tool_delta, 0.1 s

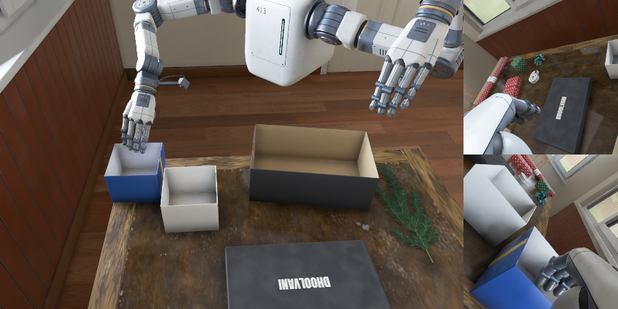R -251 643 797, -22 94 -26, 9 -25 -96, 42, tips 15 18 124, 21 75 125, 4 75 125, -12 76 122, -27 78 109. L 304 370 613, 0 100 0, 66 0 75, 96, tips 15 12 123, 21 -106 124, 4 -106 125, -13 -107 122, -28 -104 102. Camera 732, 0 65 76, 100 0 0

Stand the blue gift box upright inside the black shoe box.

R501499504500500500501t500500500i500500500m500500500r500500500 L500500500
